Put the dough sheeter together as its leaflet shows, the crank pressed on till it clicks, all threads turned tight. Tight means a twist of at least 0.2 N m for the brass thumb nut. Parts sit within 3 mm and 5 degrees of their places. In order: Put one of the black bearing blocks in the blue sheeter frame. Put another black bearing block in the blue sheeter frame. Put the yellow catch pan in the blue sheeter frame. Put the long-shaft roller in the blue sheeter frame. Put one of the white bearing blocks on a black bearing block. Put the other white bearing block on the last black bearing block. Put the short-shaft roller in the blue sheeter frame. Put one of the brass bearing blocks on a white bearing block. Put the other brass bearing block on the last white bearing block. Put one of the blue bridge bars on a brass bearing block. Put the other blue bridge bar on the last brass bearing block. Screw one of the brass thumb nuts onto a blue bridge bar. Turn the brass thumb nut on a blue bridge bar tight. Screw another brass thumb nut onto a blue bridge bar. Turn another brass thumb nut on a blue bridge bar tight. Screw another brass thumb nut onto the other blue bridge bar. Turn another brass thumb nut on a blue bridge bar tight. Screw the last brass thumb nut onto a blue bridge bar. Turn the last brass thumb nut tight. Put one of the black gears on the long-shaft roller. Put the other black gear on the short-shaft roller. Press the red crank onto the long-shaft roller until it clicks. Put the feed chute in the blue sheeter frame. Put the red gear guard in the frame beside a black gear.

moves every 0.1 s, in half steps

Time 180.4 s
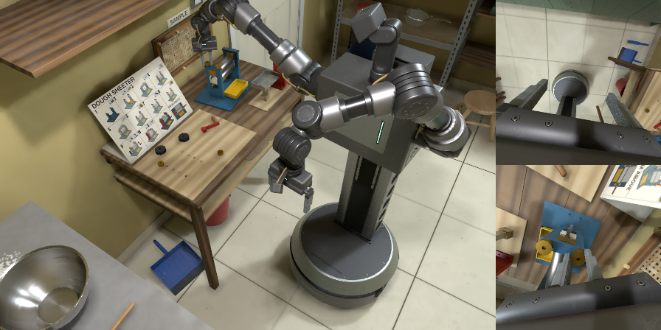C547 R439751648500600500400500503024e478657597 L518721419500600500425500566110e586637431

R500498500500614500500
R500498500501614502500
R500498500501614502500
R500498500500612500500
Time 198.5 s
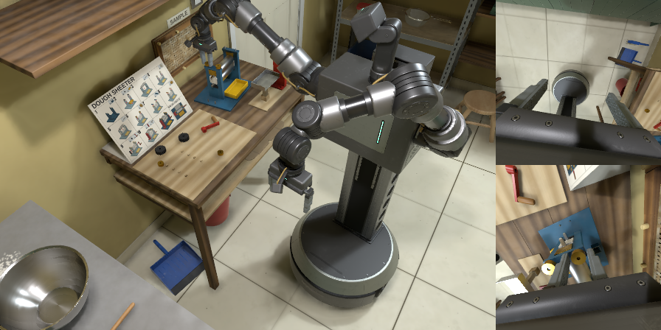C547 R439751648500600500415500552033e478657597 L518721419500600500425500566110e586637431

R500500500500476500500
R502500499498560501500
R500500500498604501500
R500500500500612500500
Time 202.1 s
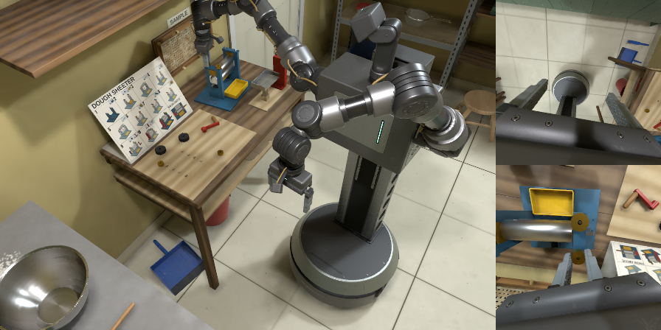C547 R439751648500600500479500402024e495665620 L518721420500600500425500566110e586637431

R502498499500524500500
R502498499500530500500
R502498499500530500500
R502498499500522500500
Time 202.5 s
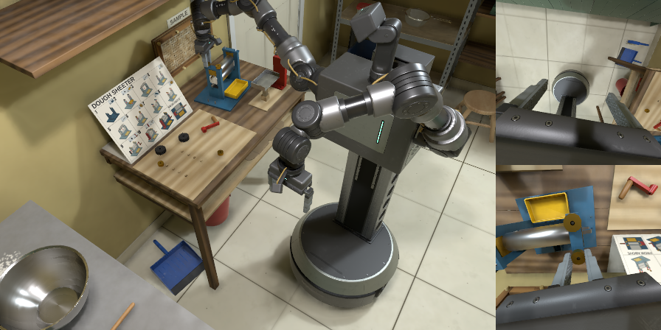C547 R439751648500600500461500408024e495666620 L518721420500600500425500566110e586637431

hold
hold
R500498500500502500512
hold
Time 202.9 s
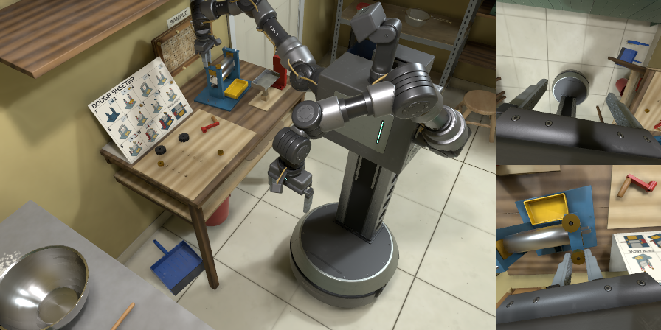C547 R439751648500600500459500409025e495666621 L518721420500600500425500566110e586637431

hold
hold
R502496499
R502472499
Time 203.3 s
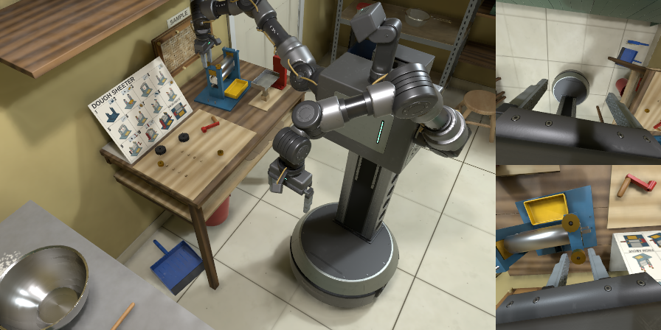C547 R439750648500600500458500409036e495666621 L518721420500600500425500566110e586637431

R497448492500496500500
R486456455500480500500
R471484412500462500506
R462512387500450500500
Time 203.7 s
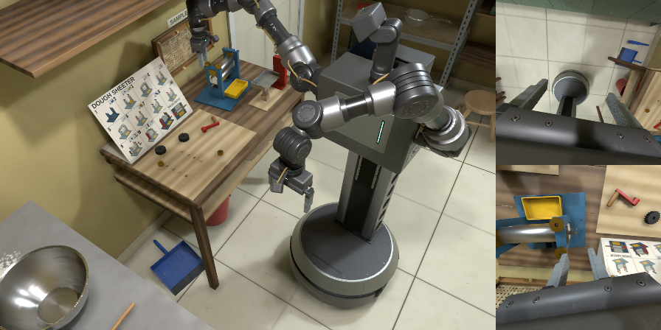C547 R435744636500600500476500403036e495660617 L518721419500600500425500566110e586637431

R462532380500446500500e476492477
R476542376499444498500
R492546375499442498500
R508546374498440501500
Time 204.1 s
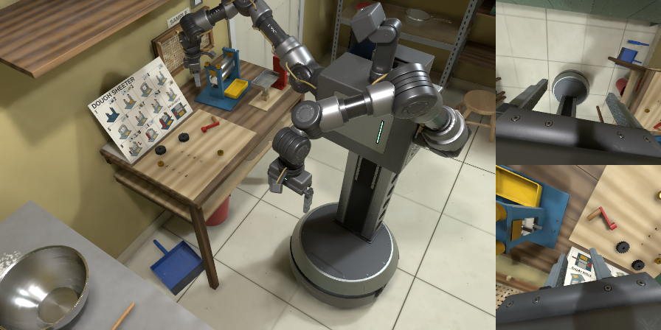C547 R431753610501600501518500402042e490660612 L518721420500600500425500566110e586637431

R521548376498440501500
R529550378498440501500
R535552379500440500500
R541552382499442498500
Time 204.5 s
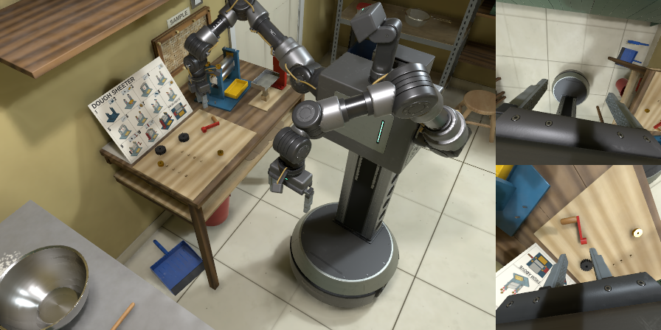C547 R437764584500600501558501419042e486663611 L518721420500600500425500566110e586637431

R545550384499442498500
R550550384497442499500
R552550387498444501500e448544469
R550548395500448500500e443550462
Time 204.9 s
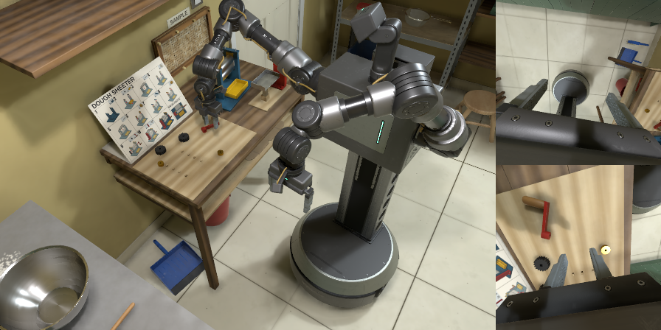C547 R448774560500600501586501449042e476670606 L518721420500600500425500566110e586637431

R547544402499450498500e443554458
R537536420499460498500
R528526440498470501500
R517516463498482501500
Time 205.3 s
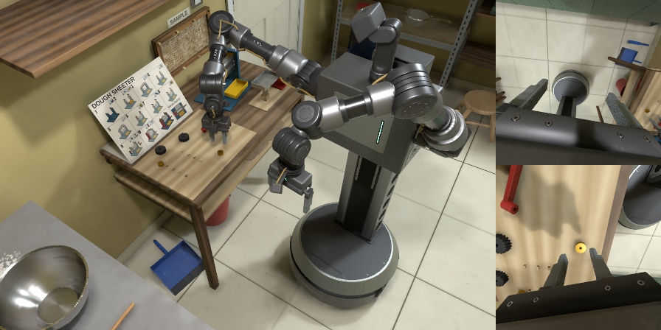C547 R455781545500600501596500474042e466679596 L518721419500600500425500566110e586637431

hold
hold
hold
R500500500
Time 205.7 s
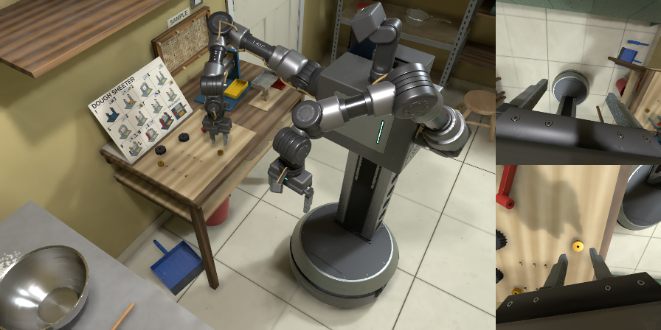C547 R455782544500600500597500475042e465679595 L518721420500600500425500566110e586637431

R502506499
R501524497500502500500
R499540498500504500500
R497548499500506500500
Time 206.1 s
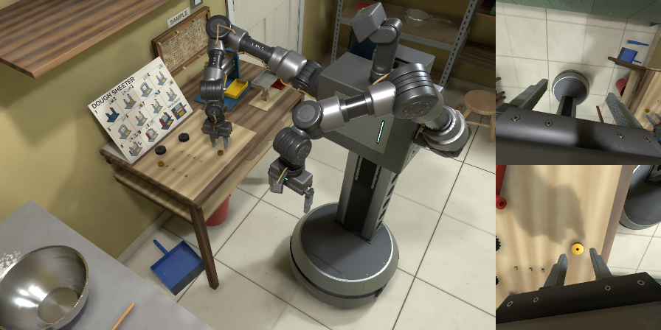C547 R455788544500600500596500473042e463682593 L518721419500600500425500566110e586637431

R497550499500506500500
R498546497500506500500
R499538498500504500500
R500520500
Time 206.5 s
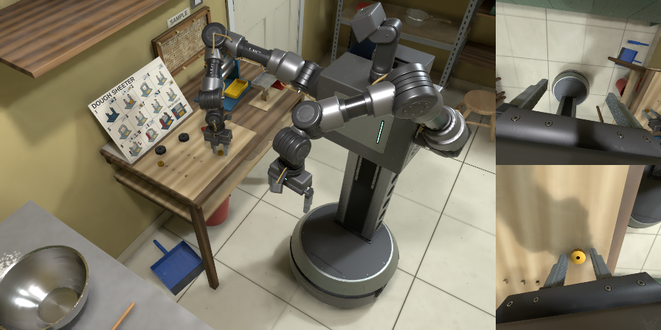C547 R455797544500600501595500470042e460686590 L518721419500600500425500566110e586637431

hold
hold
R500498500500500500460
R500500500500500500460
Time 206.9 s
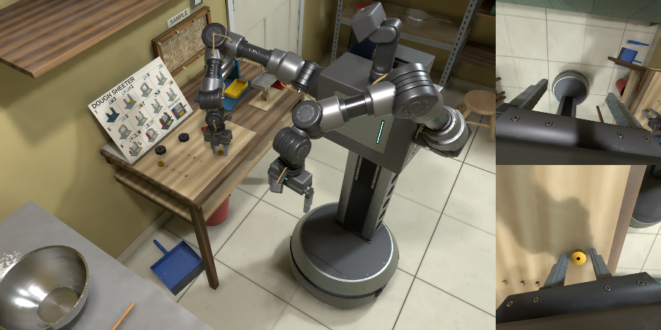C547 R455797544500600500595500470042e460687590 L518721420500600500425500566110e586637431

R500500500500500500460
R502500499500500500460
hold
hold
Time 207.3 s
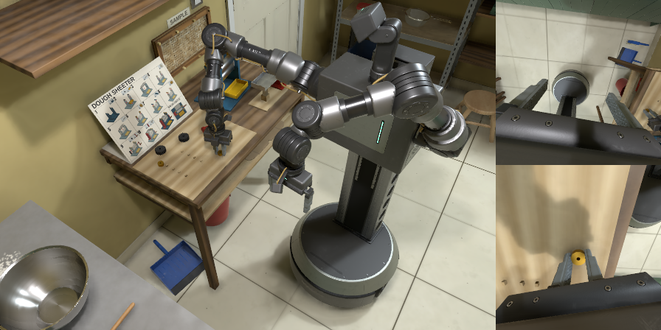C547 R455797544500600500595500470024e460687590 L518721419500600500425500566110e586637431

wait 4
R498500501
R498502501
hold
hold
R500476500
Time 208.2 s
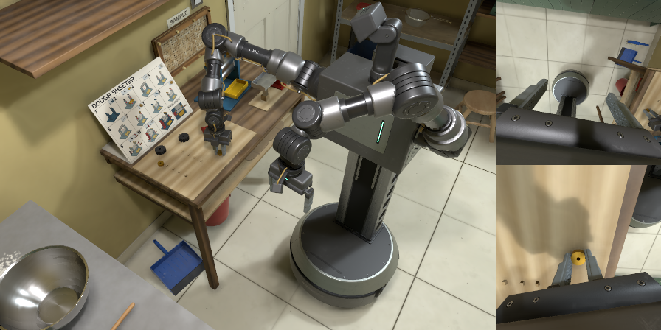C547 R454797544500600500595500470024e460687590 L518721419500600500425500566110e586637431

R499450503
R500428512500492500500
R503422527500484500500e537466548
R504428547500474500500e547452548
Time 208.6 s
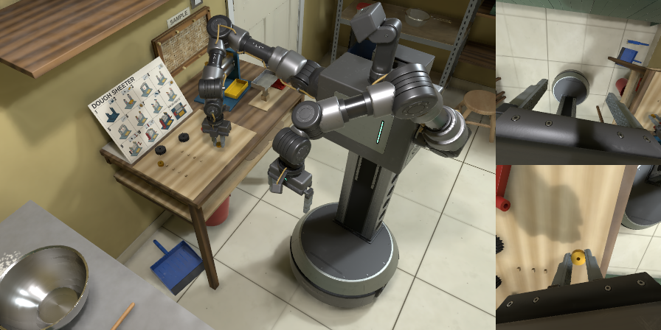C547 R454784546500600500597500475024e465682597 L518721419500600500425500566110e586637431

R503442564502466499500e554438544
R502446579502460499500
R504442592502450499500
R505436606500442500500
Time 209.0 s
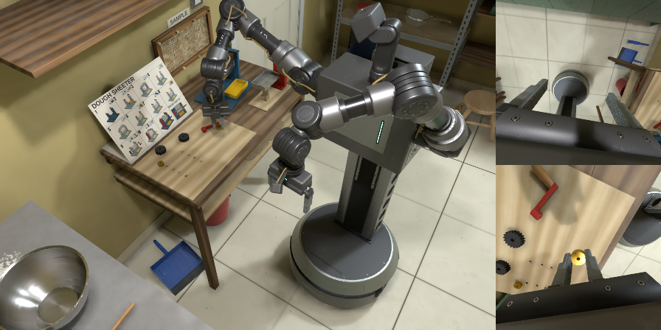C547 R455772562500600500600500504024e479667607 L518721419500600500425500566110e586637431

R505434613500440500500
R505436613500440500500
R504440611502438499500
R501442615502436499500
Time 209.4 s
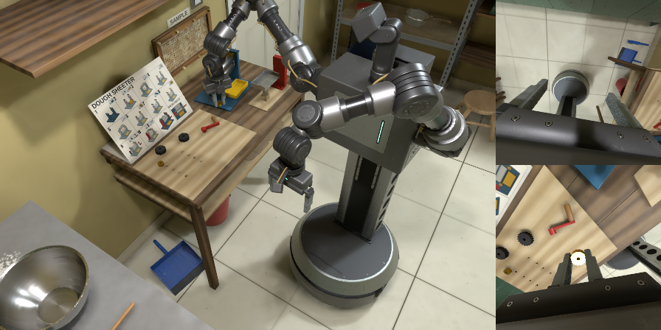C547 R455758586500600500588500547024e499653614 L518721420500600500425500566110e586637431

R503448617502436499500
R505452620500434500500
R505458620500432500500
R504464618501434502500
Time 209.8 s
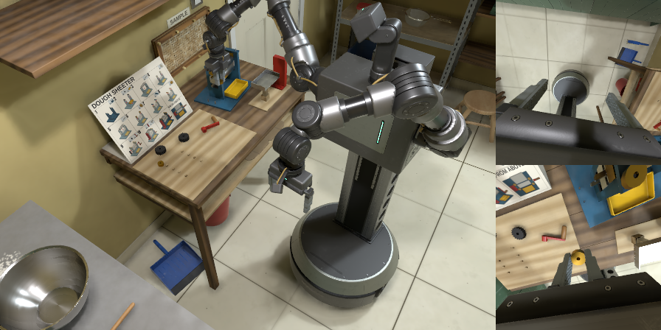C547 R456748611500600499557500582024e511646616 L518721420500600500425500566110e586637431

R502470619501434502500
R503476621502434499500
R503480621502432499500
R504484618501434502500
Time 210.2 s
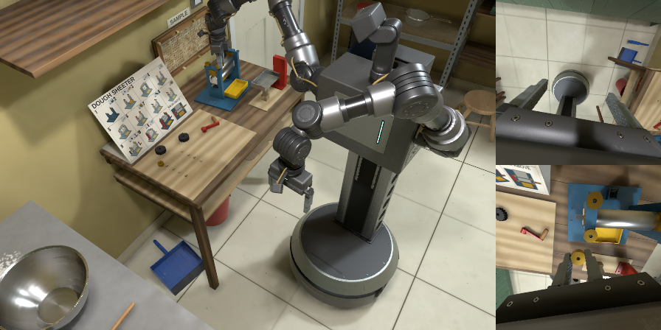C547 R457743636500600499513501599024e512645614 L518721419500600500425500566110e586637431

R505488620501434502500
R505490620500432500500
R505494620502432499500
R502498619503434501500
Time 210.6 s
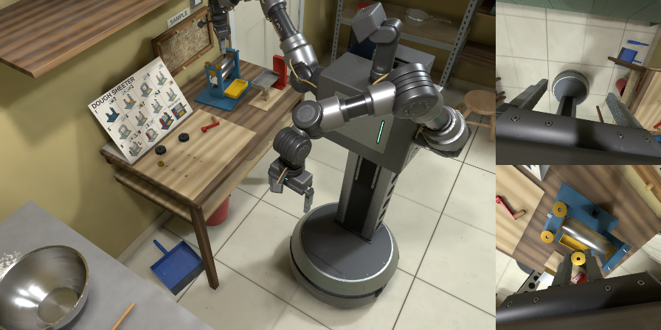C547 R458741661500600499465501594024e505650615 L518721419500600500425500566110e586637431

R502500615501436502500
R503500607501440502500
R503502583501454502500
R501502554502470499500
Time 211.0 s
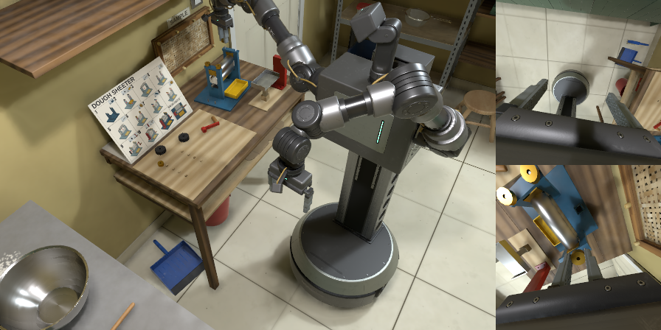C547 R458741683500600499430500572024e498664621 L518721420500600500425500566110e586637431

R501500523502486499500
hold
R502498499
hold
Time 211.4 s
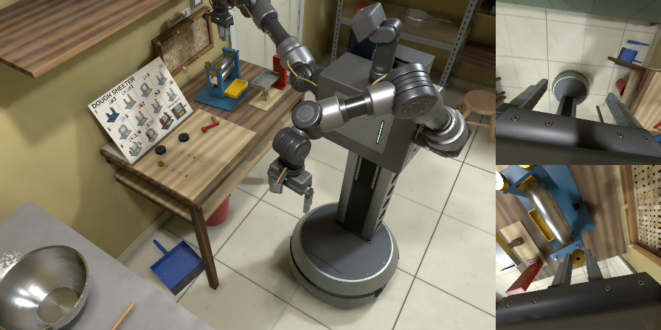C547 R458741686500600500426500567024e497667623 L518721419500600500425500566110e586637431

hold
hold
R500516500
R502532499
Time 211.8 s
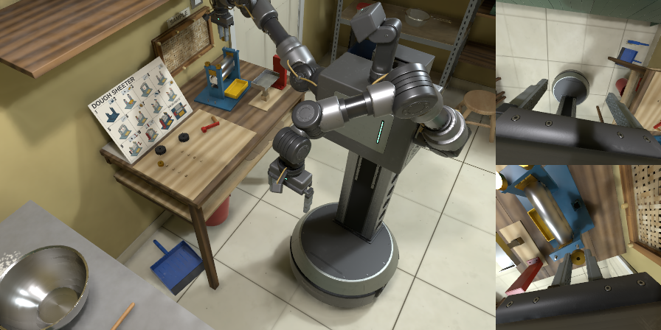C547 R458742686500600500426500567024e497668623 L518721420500600500425500566110e586637431

R502536499
R503528501
R502516499
hold
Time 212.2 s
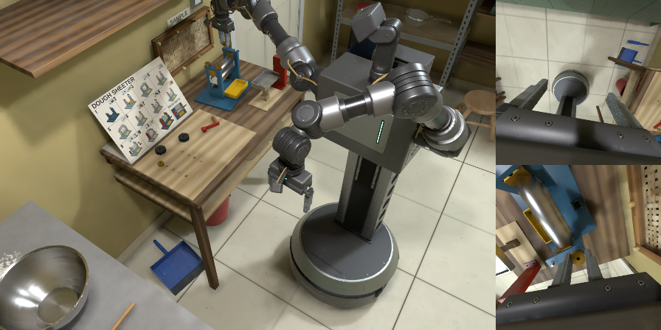C547 R458748686500600500426500567024e497670624 L518721420500600500425500566110e586637431

hold
hold
hold
R501502502
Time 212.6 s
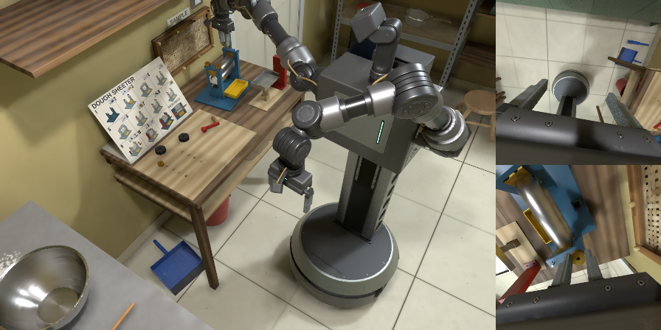C547 R458748686500600500426500567024e497670624 L518721420500600500425500566110e586637431

R501506502
R500508500
R502508499
R501512502
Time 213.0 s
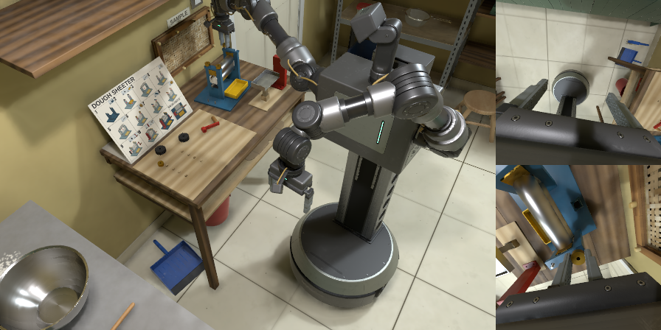C547 R458750686500600500426500567024e497671624 L518721419500600500425500566110e586637431

R501510502
R503506501500500500500
R500498500
R501498502
hold
